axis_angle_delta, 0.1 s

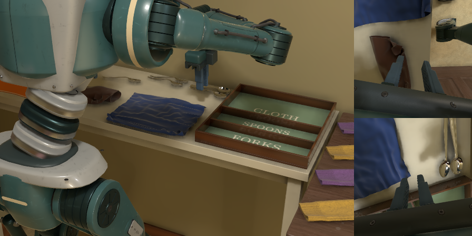R 485 -181 74, 10 -3 -99, 98 -14 11, 18. L 334 115 108, 2 -1 -100, -94 34 -2, 36. Base. Camera -886 -650 719, 82 33 -46, 38 -93 1

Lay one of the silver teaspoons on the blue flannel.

right position: 4.1 -0.1 -0.6; rotation: -0.01 -0.49 -0.87 1.3; gripper: 1.7
left position: 0.9 2.1 0.4; rotation: 0.17 0.36 -0.92 3.3
base: 0.0 0.0 0.0
